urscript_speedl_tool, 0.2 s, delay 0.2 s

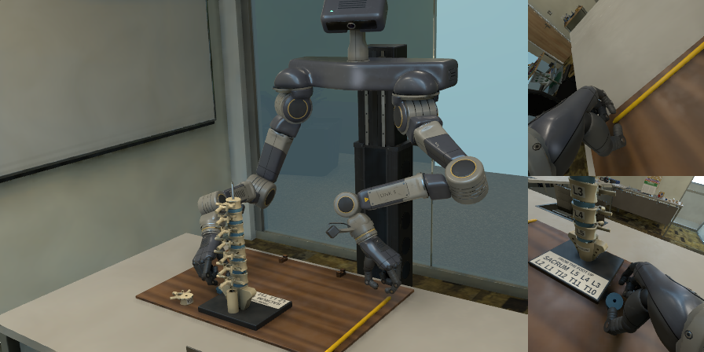R -153 748 1646, 34 90 -26, -50 -6 -86, 29, tips 16 16 107, 16 78 107, 6 43 74, -10 40 66, -21 39 59. L 257 747 1541, 0 100 -1, -71 0 70, 11, tips 17 -29 106, 18 -66 108, 6 -43 74, -10 -40 66, -22 -39 60. Base. Camera 780, -2 27 96, 100 6 0

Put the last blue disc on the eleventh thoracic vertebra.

speedl(in_tool([-0.022, -0.001, 0.050, 0.06, 0.00, 0.03]), a=5) # right
rq_move(178) # right
set_thumb([0.000, 0.000, 0.000]) # right
set_index([0.000, 0.000, 0.000]) # right
set_middle([0.000, 0.000, 0.000]) # right
set_ring([0.000, 0.000, 0.000]) # right
set_little([0.000, 0.000, 0.000]) # right
speedl(in_tool([0.000, 0.000, 0.000, 0.00, 0.00, 0.00]), a=5) # left
rq_move(227) # left
set_thumb([0.000, 0.000, 0.000]) # left
set_index([0.000, 0.000, 0.000]) # left
set_middle([0.000, 0.000, 0.000]) # left
set_ring([0.000, 0.000, 0.000]) # left
set_little([0.000, 0.000, 0.000]) # left
set_base([0.000, 0.000, 0.00])
